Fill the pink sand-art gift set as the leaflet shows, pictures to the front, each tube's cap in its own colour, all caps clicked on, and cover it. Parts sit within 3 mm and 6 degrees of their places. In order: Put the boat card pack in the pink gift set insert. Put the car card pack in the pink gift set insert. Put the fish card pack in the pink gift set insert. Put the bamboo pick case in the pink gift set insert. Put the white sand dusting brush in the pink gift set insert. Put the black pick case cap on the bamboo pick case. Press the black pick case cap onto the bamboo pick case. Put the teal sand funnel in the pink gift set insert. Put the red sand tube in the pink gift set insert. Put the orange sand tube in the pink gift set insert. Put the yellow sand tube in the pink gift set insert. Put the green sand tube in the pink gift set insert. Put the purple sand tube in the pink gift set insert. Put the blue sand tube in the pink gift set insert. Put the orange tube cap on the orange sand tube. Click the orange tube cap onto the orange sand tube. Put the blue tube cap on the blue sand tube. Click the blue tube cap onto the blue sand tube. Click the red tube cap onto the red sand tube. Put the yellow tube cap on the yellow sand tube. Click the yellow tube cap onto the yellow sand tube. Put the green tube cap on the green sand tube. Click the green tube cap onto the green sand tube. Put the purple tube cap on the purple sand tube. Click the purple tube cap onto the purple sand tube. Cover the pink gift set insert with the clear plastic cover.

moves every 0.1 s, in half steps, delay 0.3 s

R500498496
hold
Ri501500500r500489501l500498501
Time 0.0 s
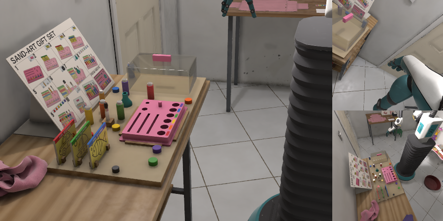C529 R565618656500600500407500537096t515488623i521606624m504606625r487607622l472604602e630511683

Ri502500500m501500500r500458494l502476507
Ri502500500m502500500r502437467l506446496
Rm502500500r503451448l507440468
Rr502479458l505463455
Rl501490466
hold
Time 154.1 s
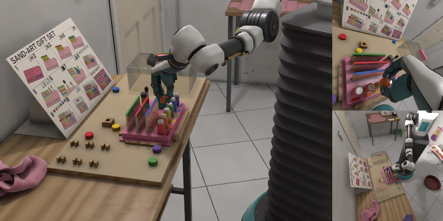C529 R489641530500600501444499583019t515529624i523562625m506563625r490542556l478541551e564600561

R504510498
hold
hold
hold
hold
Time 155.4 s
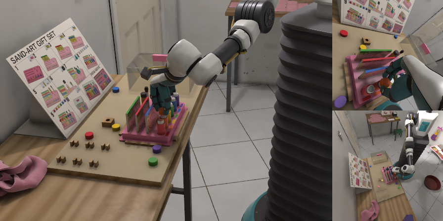C529 R488648525500600501451499587019t515529624i523562625m506563625r490542556l478541551e560591556

R506502496
R504512500
R504514500
R502508502t501509498i500496499m500495498r500501499
R504502500t500503500i500499500m500498500r500501500
R504500500500502502500t500499500i500501500m500501500r500499500
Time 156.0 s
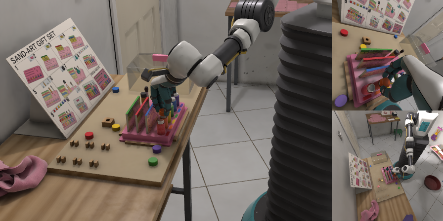C529 R488649525500600502451499587019t515529624i523562625m506563625r490542556l478541551e559590556

R504498500t500497500i500503500m500503500r500499500
R504496500i500503500m500503500
R504482500498500500500t500498500
R506470498t500505500i500496500m500495500r500499510l501498509
R508472500498500500500
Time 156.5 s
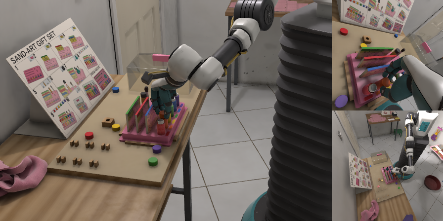C529 R488651525500600502452498588023t515527624i524564625m506565625r490542556l478541551e559589555

R506484500i500495500m500495500
R504494500t500504500i500495500m500495500r500500502
Rt500503500i500495500m500495500
R502500500t500503500i500495500m500495500
R502502500t500504500i500495500m500495500
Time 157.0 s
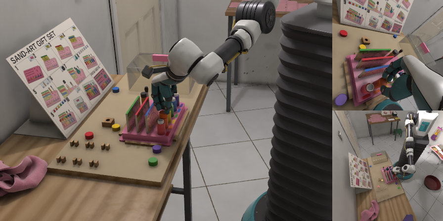C529 R489647525500600501452499588016t515530624i524561625m506561625r490540566l479539559e560591556

R502506502t500504500i500495500m500495500
R504512502t500504500i500495500m500496500
R506522502t500504500
R506528500t500496500i500509500m500511500
R506516498t500492500i501516500m501514500
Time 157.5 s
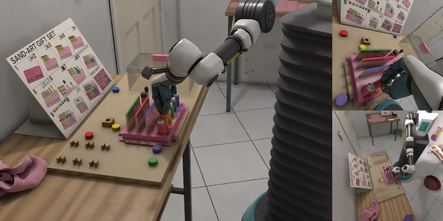C529 R488647525500600501452499588002t515535624i524553625m506553625r490540566l479539560e560591556

R506500500t500491500i500513498m501516500
R506490500t500488502i500516500m501511501
R504482500t500497501i499511500m500507501
Rt500501500i500501501m500499500
R506488502i500495502m500495501
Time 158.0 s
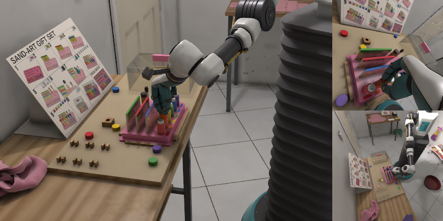C529 R488648525499600500452499588014t515532624i524560624m506563624r490540566l479539560e560590556

Ri501494501
Rm500497500
hold
R500488502500498500500t500499500i500501500m500501499
R498472506
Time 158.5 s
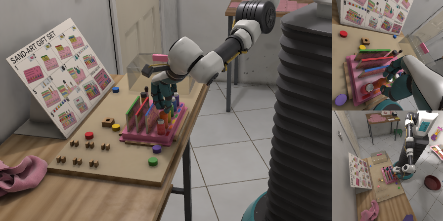C529 R489646525500600501452499588020t515530624i524565626m507565626r490540566l479539560e560591556

R489458526500494500500
R475452553500490500500
R460460581500484500500t500491500i500508500m500508500
R450474593500480500500
R448492599500478500500
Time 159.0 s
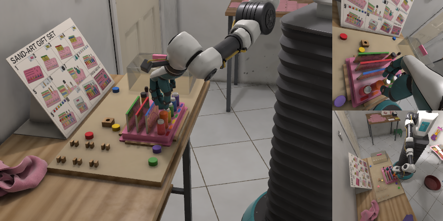C529 R488643525500600500451500587020t515529624i524564625m507565625r490540566l479539560e561593557

R448502599500476500500t500498500
R450508597500476500500
R450512595500476500500
R448516597500478502500
R448520599500478502500
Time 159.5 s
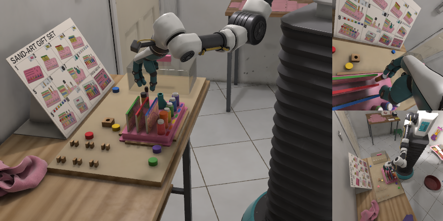C529 R476637546500600500438500578036t515521624i524572625m507572625r490540566l479539560e557605573

R450522597500478500500
R450522595500478500500
R450524595500478502500
R450528595500476502500
R452530593500478502500
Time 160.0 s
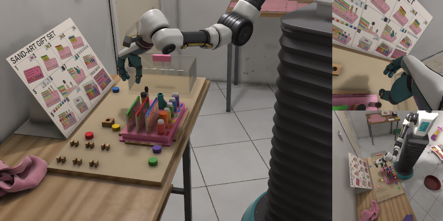C529 R461643573501600500422501563037t515521624i524572625m507573625r490540566l479539560e551612594

R452532591500480500500
R460530577500486500500
R473524555500492502500
R487516530500496502500
R496506514
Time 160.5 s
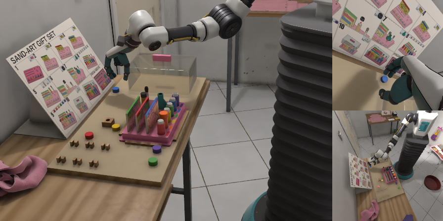C529 R448651596501600500412501547037t515521624i524572625m507573625r490540566l479539560e545610615

R502498502
hold
hold
R502508500
R502522500
